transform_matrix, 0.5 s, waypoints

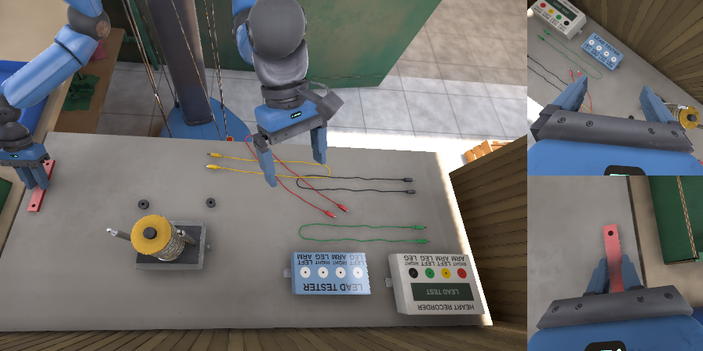R 416 -500 21, 55 -16 -82, -28 -96 0, 25. L 685 140 369, 58 10 -81, 18 -98 1, 94. Camera 835 -9 780, -33 20 -92, 29 95 10
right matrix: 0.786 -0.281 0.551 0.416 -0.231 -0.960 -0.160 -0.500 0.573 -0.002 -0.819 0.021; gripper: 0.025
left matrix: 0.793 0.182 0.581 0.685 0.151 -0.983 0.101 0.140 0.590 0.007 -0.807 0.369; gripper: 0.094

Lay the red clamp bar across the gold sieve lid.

right matrix: 0.809 -0.162 0.565 0.433 -0.133 -0.987 -0.091 -0.472 0.573 -0.001 -0.820 0.094; gripper: 0.000
left matrix: 0.793 0.182 0.581 0.685 0.151 -0.983 0.101 0.140 0.590 0.008 -0.807 0.369
